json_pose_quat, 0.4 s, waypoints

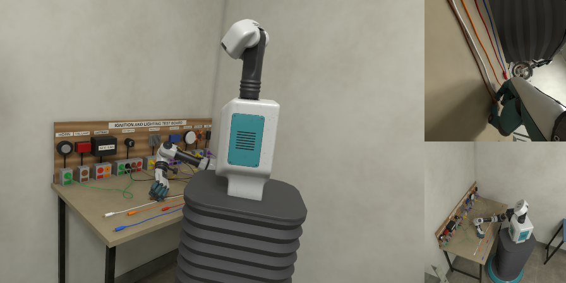R 363 -213 0, 39 45 -80, -76 65 0, 2, tips 17 35 105, 18 59 107, 7 44 73, -10 41 65, -21 40 59. Base. Camera -4 868 555, 12 -97 -22, -98 -15 12
{"arm": {"position": [0.363, -0.213, 0.000], "rotation": [0.286, -0.394, 0.863, 0.132], "gripper": 0.002, "thumb": [0.017, 0.035, 0.105], "index": [0.018, 0.059, 0.107], "middle": [0.007, 0.044, 0.073], "ring": [-0.010, 0.041, 0.065], "little": [-0.021, 0.040, 0.059]}, "base": [0.000, 0.000, 0.000]}

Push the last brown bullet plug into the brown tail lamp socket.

{"arm": {"position": [0.370, -0.214, 0.010], "rotation": [0.287, -0.379, 0.870, 0.126], "gripper": 0.000, "thumb": [0.018, 0.044, 0.102], "index": [0.020, 0.049, 0.103], "middle": [0.007, 0.044, 0.069], "ring": [-0.010, 0.040, 0.061], "little": [-0.020, 0.040, 0.055]}}
